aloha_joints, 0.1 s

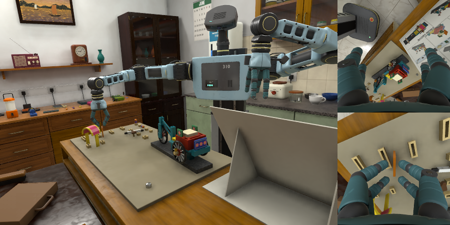R joints 89 91 -95 80 91 -84 -147, 389 -595 89, 0 0 -100, -72 69 0, 17, tips 19 -17 131, 19 16 131, -19 16 131, -19 -17 131. L joints 115 58 -89 112 -68 100 74, 415 207 281, 3 -8 -100, 95 30 0, 112, tips 19 66 131, 19 -66 131, -19 -66 131, -19 66 131. Torso joints 684. Base. Camera 1230 300 404, -85 -47 -23, -47 88 -6
[2.002, 1.014, -1.560, 1.950, -1.189, 1.747, 1.295, 1.00, 0.019, 0.066, 0.131, 0.019, -0.066, 0.131, -0.019, -0.066, 0.131, -0.019, 0.066, 0.131, 1.550, 1.585, -1.650, 1.398, 1.591, -1.469, -2.564, 0.16, 0.019, -0.017, 0.131, 0.019, 0.016, 0.131, -0.019, 0.016, 0.131, -0.019, -0.017, 0.131, 0.684, 0.000, 0.000, 0.000]

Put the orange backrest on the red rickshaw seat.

[2.002, 1.013, -1.560, 1.949, -1.189, 1.747, 1.295, 1.00, 0.019, 0.066, 0.131, 0.019, -0.066, 0.131, -0.019, -0.066, 0.131, -0.019, 0.066, 0.131, 1.516, 1.576, -1.673, 1.391, 1.599, -1.422, -2.555, 0.16, 0.019, -0.017, 0.131, 0.019, 0.017, 0.131, -0.019, 0.017, 0.131, -0.019, -0.017, 0.131, 0.684, 0.000, 0.000, 0.000]
